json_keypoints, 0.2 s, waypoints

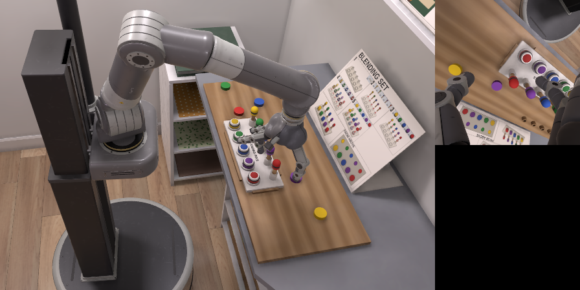R 513 -157 166, -3 3 -100, -64 77 4, 112, tips 0 -72 176, 30 122 159, 0 63 178, -30 122 159. Base. Camera 179 -943 1098, 13 67 -73, 99 -12 7
{"arm": {"points": [516.8, -160.8, 285.5, 555.4, -207.6, 162.8, 470.9, -106.6, 168.5], "thumb": [0.0, -72.4, 176.2], "index": [30.3, 122.1, 159.4], "middle": [0.0, 62.6, 177.9], "ring": [-30.3, 122.1, 159.4]}, "base": [0.0, 0.0, 0.000]}

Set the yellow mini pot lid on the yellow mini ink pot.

{"arm": {"points": [543.3, -180.1, 280.1, 577.7, -220.5, 158.2, 503.8, -133.4, 162.1], "thumb": [0.0, -64.3, 175.7], "index": [30.3, 125.1, 156.5], "middle": [0.0, 50.6, 177.9], "ring": [-30.3, 125.3, 156.3]}}
